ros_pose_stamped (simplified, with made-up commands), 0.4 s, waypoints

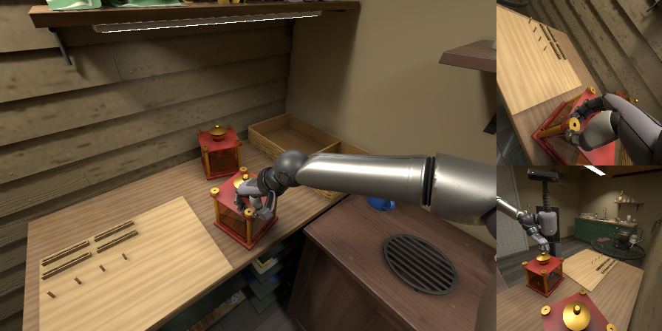R 512 -15 156, -1 -2 -100, 64 77 -2, 16, tips 12 24 104, 20 52 105, 6 54 105, -9 34 52. Base. Camera 137 -5 593, 79 -2 -61, -2 -100 0
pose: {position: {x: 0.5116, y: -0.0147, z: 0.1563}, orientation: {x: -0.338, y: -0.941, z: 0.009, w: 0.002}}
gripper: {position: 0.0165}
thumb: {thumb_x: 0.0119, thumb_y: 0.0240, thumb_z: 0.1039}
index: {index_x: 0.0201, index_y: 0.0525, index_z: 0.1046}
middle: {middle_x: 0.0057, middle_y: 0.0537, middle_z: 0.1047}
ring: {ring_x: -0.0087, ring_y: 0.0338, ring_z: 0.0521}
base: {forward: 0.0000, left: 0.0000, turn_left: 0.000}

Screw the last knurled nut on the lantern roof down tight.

pose: {position: {x: 0.5116, y: -0.0147, z: 0.1573}, orientation: {x: -0.709, y: -0.705, z: 0.005, w: 0.002}}
gripper: {position: 0.0017}
thumb: {thumb_x: 0.0142, thumb_y: 0.0358, thumb_z: 0.1010}
index: {index_x: 0.0192, index_y: 0.0478, index_z: 0.1031}
middle: {middle_x: 0.0051, middle_y: 0.0465, middle_z: 0.1029}
ring: {ring_x: -0.0087, ring_y: 0.0338, ring_z: 0.0496}
base: {forward: 0.0001, left: 0.0005, turn_left: 0.000}
